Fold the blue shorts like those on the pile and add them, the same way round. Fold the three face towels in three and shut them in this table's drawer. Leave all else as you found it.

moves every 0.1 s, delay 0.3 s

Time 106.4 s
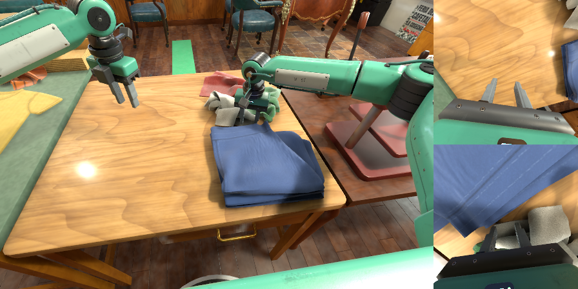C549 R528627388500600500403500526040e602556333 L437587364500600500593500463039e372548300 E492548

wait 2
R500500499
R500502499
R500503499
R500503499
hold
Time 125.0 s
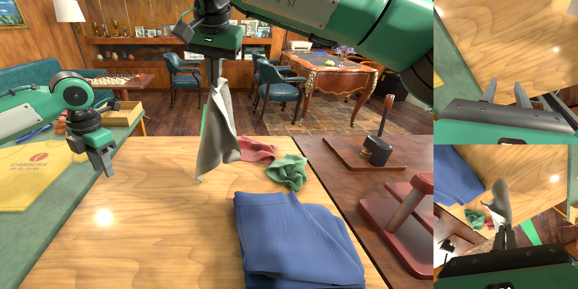C533 R496534372500594534406489532004e577511315 L424588352500600500587500450039e358555291 E500532

R501498499501512505500 L503499499498490496500
R500499499501516506500 L504499500498487494500
R501499499500518507500 L504498500498486494500
R501499499500518507500 L505498500498486494500
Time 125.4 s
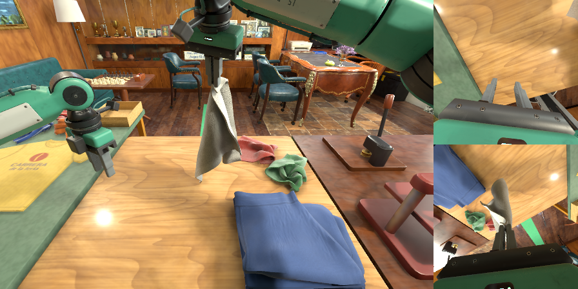C533 R497534372500594534409486540004e577510315 L424588352502600499590497456039e357555291 E500532

R502498499500518507500 L506499500498486494500
R502498498500518507500 L506499500498486494500
R501499499500518507500 L506499500497486494500
R501499499501518507500 L506498501498486494500
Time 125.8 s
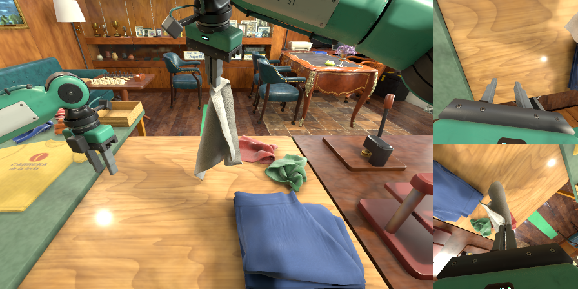C533 R496534372500594534424478561004e577510314 L426588352512599497596488476039e357557289 E500532

R501499499501518506500 L506498501498486494500
R501499498500518506500 L506499501498486494500
R501499498500518507500 L506499501498486494500
R502498499500518507500 L507499501498486493500e498501497
